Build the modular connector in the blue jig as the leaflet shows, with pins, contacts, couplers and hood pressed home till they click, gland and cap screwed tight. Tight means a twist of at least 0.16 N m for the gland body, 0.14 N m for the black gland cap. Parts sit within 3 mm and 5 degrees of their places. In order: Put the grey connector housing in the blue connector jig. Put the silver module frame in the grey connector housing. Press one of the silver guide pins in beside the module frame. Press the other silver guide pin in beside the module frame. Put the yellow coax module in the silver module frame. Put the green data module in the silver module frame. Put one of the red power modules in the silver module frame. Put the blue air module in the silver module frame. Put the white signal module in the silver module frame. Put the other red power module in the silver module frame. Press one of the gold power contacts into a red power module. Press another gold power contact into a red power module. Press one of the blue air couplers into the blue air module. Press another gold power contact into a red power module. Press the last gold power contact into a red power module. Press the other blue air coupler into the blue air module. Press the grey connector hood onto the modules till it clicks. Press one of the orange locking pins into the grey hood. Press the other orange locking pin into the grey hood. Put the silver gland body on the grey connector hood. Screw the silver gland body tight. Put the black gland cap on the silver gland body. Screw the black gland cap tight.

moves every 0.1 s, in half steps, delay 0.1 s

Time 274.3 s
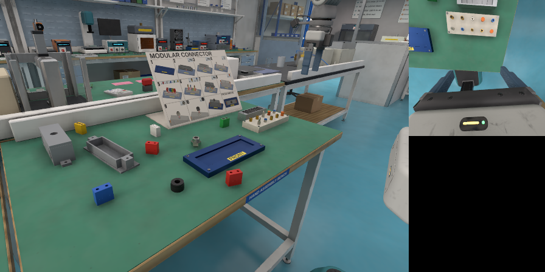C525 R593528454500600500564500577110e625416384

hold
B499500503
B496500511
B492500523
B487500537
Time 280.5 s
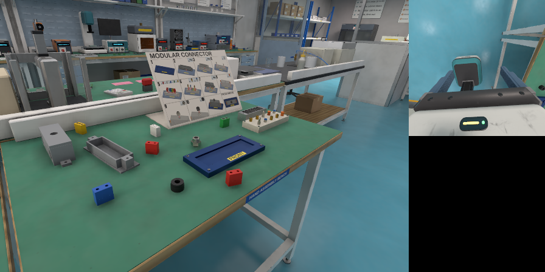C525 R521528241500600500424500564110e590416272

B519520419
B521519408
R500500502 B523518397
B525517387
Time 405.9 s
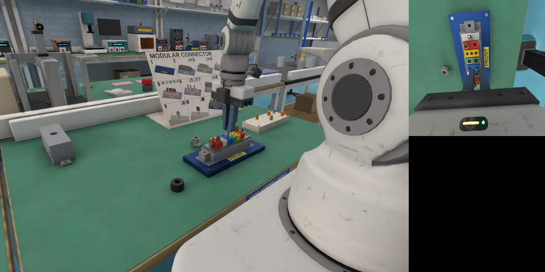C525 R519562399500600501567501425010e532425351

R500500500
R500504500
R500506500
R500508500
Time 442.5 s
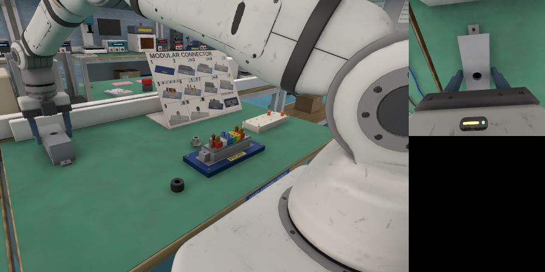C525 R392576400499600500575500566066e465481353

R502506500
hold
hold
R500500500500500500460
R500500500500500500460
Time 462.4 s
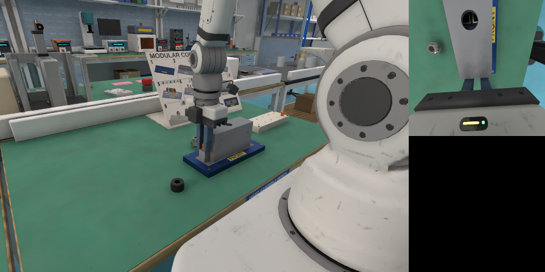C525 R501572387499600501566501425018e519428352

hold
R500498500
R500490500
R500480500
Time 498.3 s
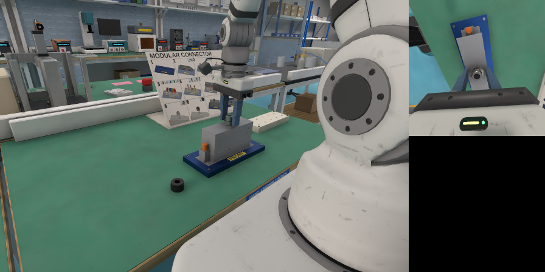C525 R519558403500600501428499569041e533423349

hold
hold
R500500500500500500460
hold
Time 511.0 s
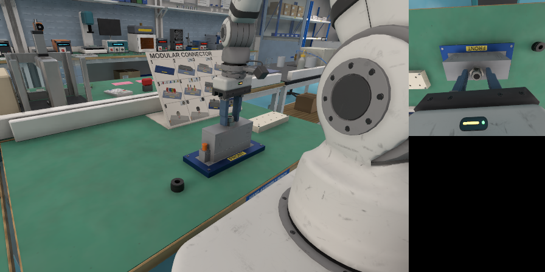C525 R519558403500600501443501418041e533424350

R500500500500394500500
R500500500500394500500
R500500500500394498500
R500500500500394498500
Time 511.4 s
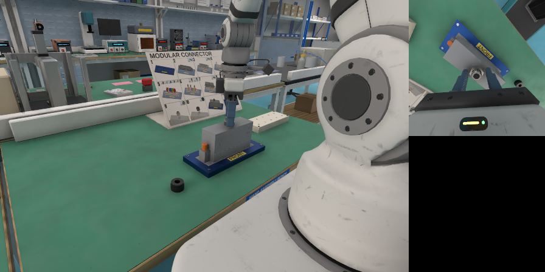C525 R519558403500600502515502401041e533424350

R500500500500394500500
R500500500500394500500
R500498500500394498500
R500498500500394498500
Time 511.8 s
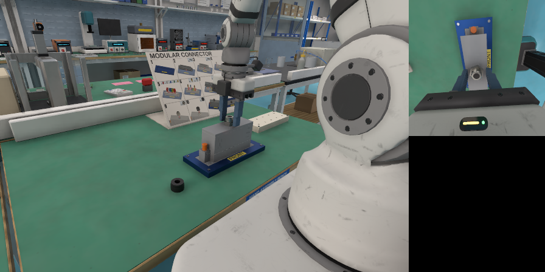C525 R519558403500600502579501439041e533424350

R500500500500394498500
R502500500500394498500
R500500500500394498500
R500500500500394498500
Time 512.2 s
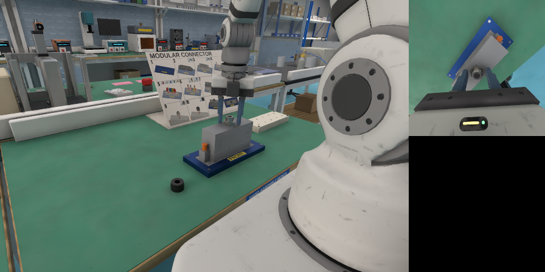C525 R519558403500600502599499511041e533424349

R500500500500394500500
R500500500498394500500
R500500500500394498500
R500500500500394498500
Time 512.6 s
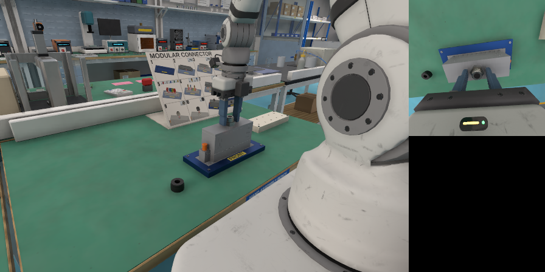C525 R519558403500600501565499576041e533424350

R500498498500394498500
R502498500500416500500
R500500500500456500500
hold
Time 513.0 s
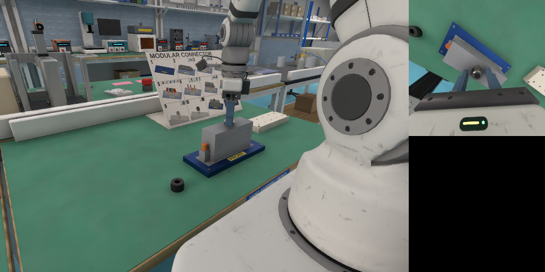C525 R519558403500600501505499600041e533424350

hold
R500500500500502500460
hold
hold
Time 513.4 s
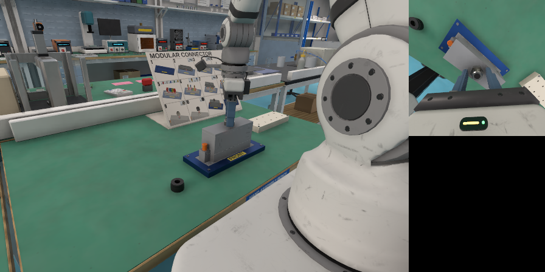C525 R519558403500600501504499600037e533424350

hold
hold
hold
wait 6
R502500498500544500500
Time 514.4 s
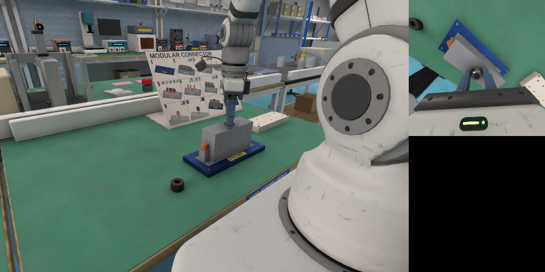C525 R519558403500600501504499600028e533424350

R502502498500588500500
R502502498500608502500
R502502498500610502500
R502502498500610502500
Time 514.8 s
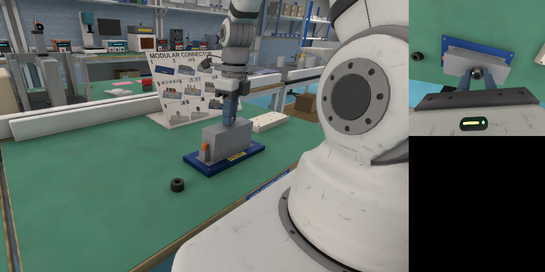C525 R519558403500600502566499575028e533424350

R500502500500612502500
R500502500500612502500
R500502498500612502500
R502502498500610502500
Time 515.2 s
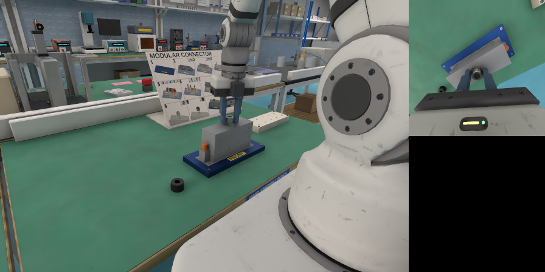C525 R519558403500600501600500505028e533424350

R502502498500610502500
R500502498500610502500
R500502498500612502500
R500502498502612502500
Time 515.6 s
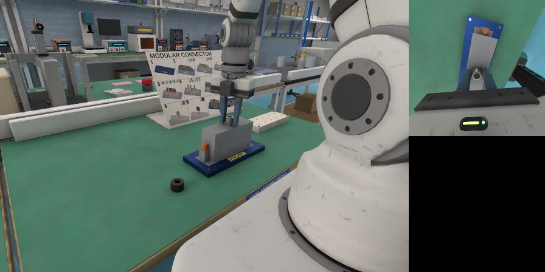C525 R519558403500600501574500433028e533424350

R500502498502610502500
R500502498502610502500
R500502498500612502500
R500502500502612502500
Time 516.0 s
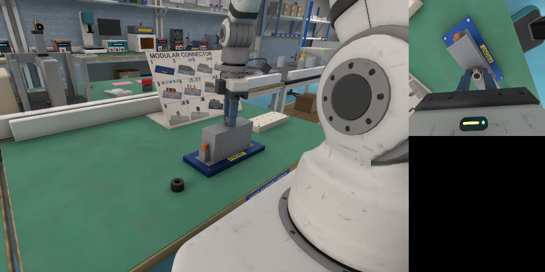C525 R519558403501600501504501400028e533424350

R500502500502606502500
R500500498502578502500
R500500498502548502500
R500500498502532500500
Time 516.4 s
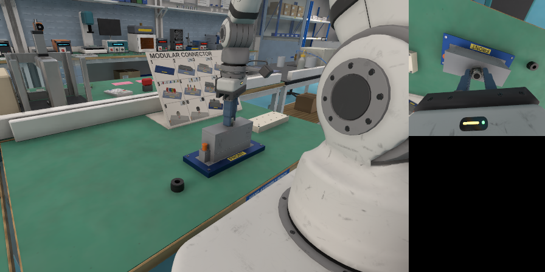C525 R519558403500600501450501414028e533424350

R500500498500530500500
R500500498500530500500
R500500498500528500500
R500500498500520500500
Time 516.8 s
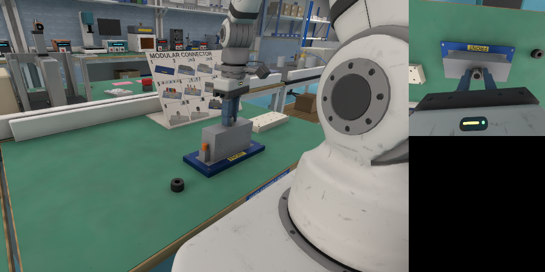C525 R519558403500600501434501425028e533424350

hold
hold
R500500498500502500514
hold
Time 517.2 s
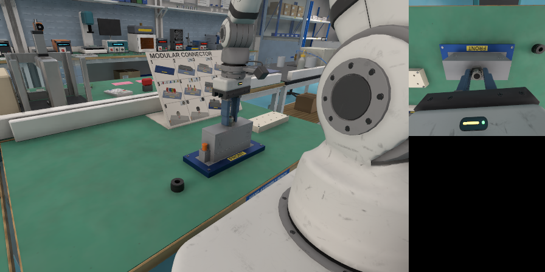C525 R519558403500600501431501428028e533424350

hold
hold
R500498502
R500490502
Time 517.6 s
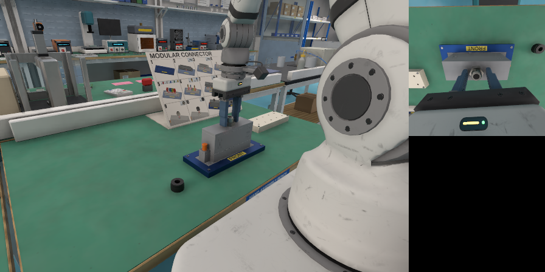C525 R519558402500600501430501428042e533424350

R502480500
R502472500
R500468500500498500500
R498460498500488500500
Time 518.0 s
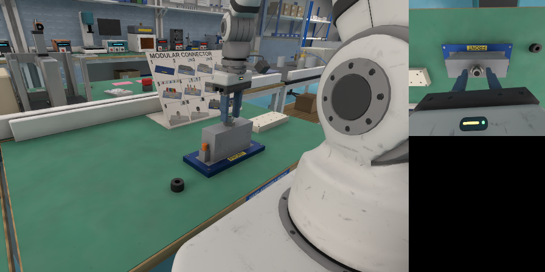C525 R519553402500600501431501428042e534422346

R494456493500474500500
R489462486500450500500
R486476481498428500500
R481490477496414501500
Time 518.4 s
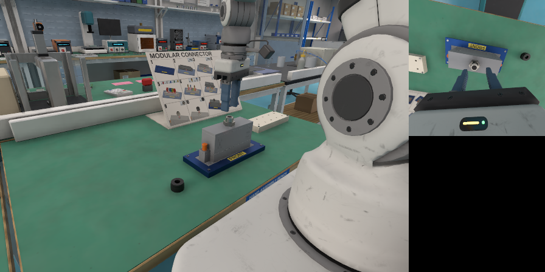C525 R517546400500600501458501409042e534418339

R480496476496408501500
R480500474498406500500
R480500476498406500500
R480500476496408501500
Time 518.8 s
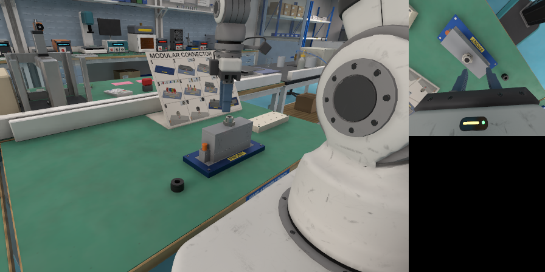C525 R513545395500600499523499403042e533418337

R482500475497406503500
R482500473497406503500
R480498476497406503500
R480500476497406503500
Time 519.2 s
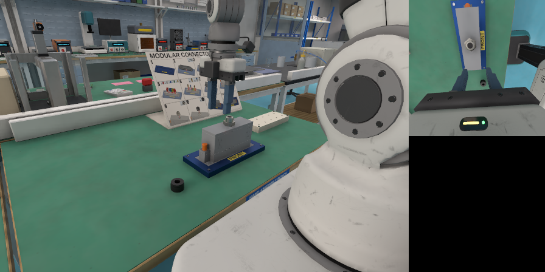C525 R509545390500600497579498439042e532417334

R480500476497406505500
R482500473497406505500
R480500476497406505500
R480500476497406505500
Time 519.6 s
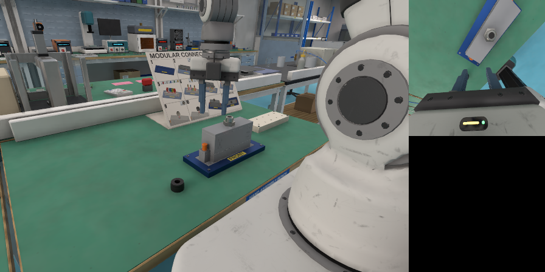C525 R505545384500600495600500502042e531416332

R480500476497406505500
R482498473497408507500
R482498473495408507500
R480500476497406507500
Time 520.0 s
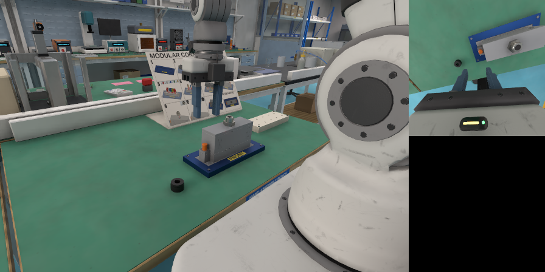C525 R501545379500600493577504563042e530416330

R480500476497406507500
R480500476497406507500
R480500476495406507500
R480500476496406509500
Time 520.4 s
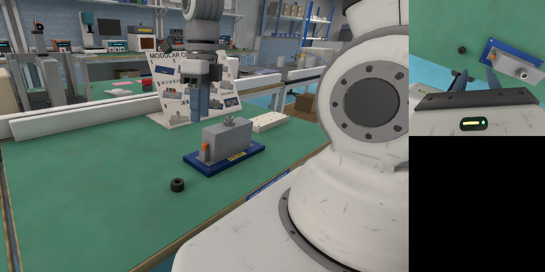C525 R497545374500600492520508598042e528416329

R480500476498406509500
R482500475498406511500
R482500475496406511500
R480498476496408511500
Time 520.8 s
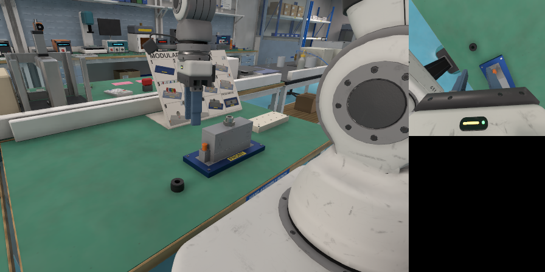C525 R493545369500599490454509588042e527415327

R480498476498408511500
R480500476498406511500
R480502476496406511500
R480512476496408511500
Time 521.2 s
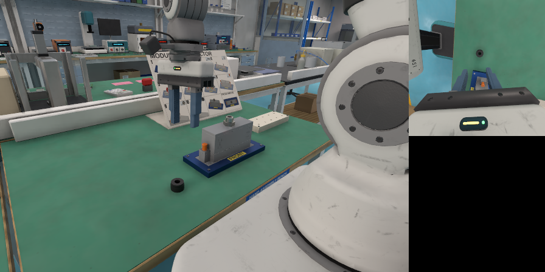C525 R489546364500599488409505540042e526415325

R482530475496414511500
R488574484498442509500
R494612493499472504500
R500620500
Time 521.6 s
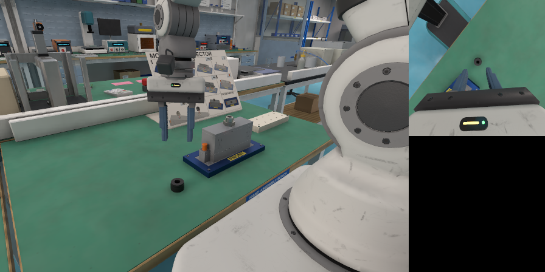C525 R486560360500599487400500498042e516421334

R502602500
R502570500
R502542500
R500520500
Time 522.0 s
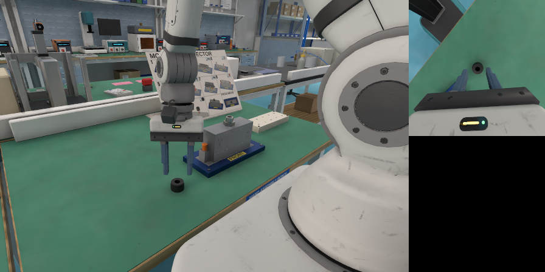C525 R486576361500599487400500497042e506430346

hold
hold
hold
R500504500
R498512500
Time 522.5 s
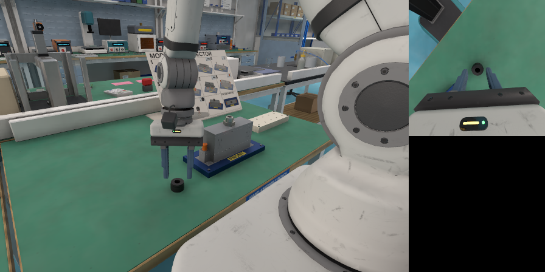C525 R486577360500599487400500498042e505431347

R498524500
R498530500
R500526500
R500518500
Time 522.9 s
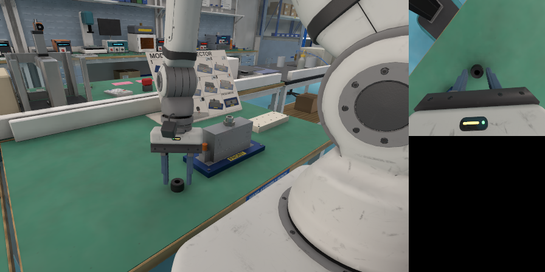C525 R486582361500599487400500498042e502435350

hold
R500502500
hold
R500500500500500500460
R500500500500500500460
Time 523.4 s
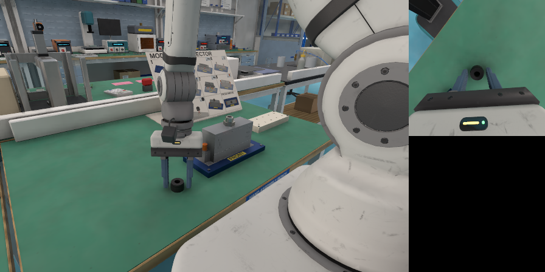C525 R486584360500599487400500498038e501435351

R500500500500500500460
R500500500500500500466
hold
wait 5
R500488500
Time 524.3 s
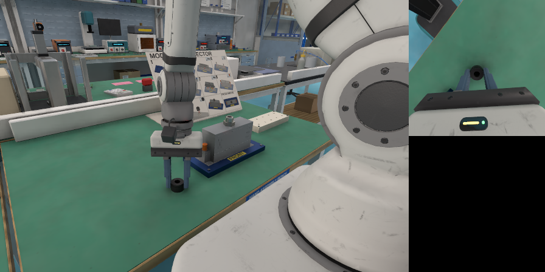C525 R486584361500599487400500498030e501435351

R500472500
R502448500
R502426500
R500404500
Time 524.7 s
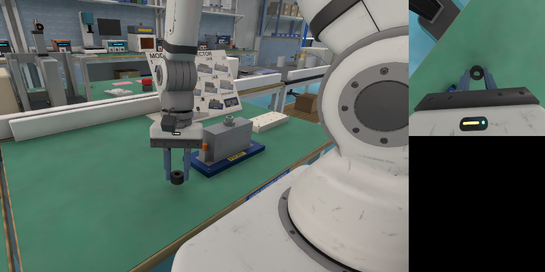C525 R486574361500599487400500498030e507428344

R500394498
R500390500
R505394505
R525418531498504500500
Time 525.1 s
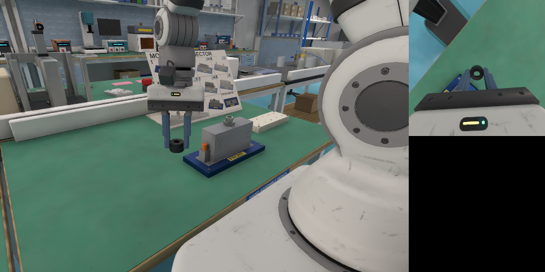C525 R486551361500599487400500498030e521417328

R546446562498506500500
R563474583500510500500
R566490588502510498500
R568498588502510498500
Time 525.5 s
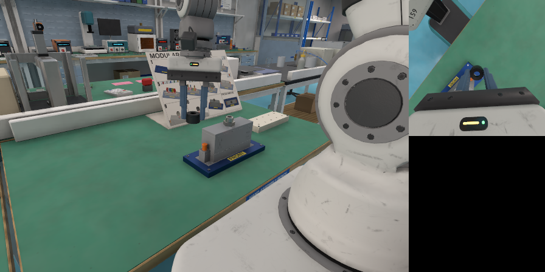C525 R498544375499599487400499504030e529416330

R568502590500510498500
R568504588500510500500
R565508582500510500500
R559516575502508498500
